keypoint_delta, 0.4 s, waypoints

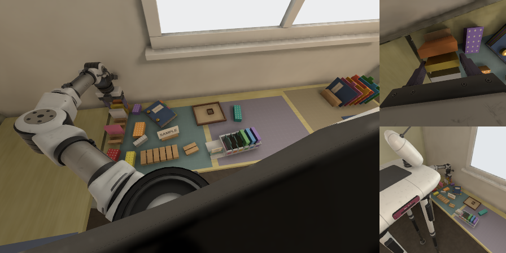R -400 579 522, 1 100 -1, 100 0 8, 79. Base. Head -20 56. Camera 648, 0 83 56, 100 0 0

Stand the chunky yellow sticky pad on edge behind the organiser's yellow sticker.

R500501500510500501490500499
